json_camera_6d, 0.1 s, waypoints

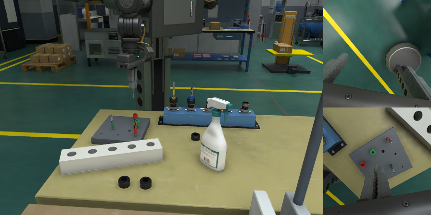R -107 -84 936, -1 92 39, -44 35 -83, 4. L 648 -541 1422, 0 92 40, -79 24 -56, 110. Base. Camera 503, 0 -92 -39
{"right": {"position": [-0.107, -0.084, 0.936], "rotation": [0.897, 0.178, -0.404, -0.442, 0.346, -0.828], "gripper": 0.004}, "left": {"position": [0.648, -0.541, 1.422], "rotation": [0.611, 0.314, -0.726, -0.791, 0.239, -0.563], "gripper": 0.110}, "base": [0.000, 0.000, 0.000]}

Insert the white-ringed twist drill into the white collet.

{"right": {"position": [-0.057, -0.101, 0.951], "rotation": [0.898, 0.172, -0.406, -0.441, 0.357, -0.823], "gripper": 0.000}, "left": {"position": [0.648, -0.542, 1.422], "rotation": [0.611, 0.314, -0.727, -0.792, 0.238, -0.563], "gripper": 0.110}, "base": [0.000, 0.000, 0.001]}
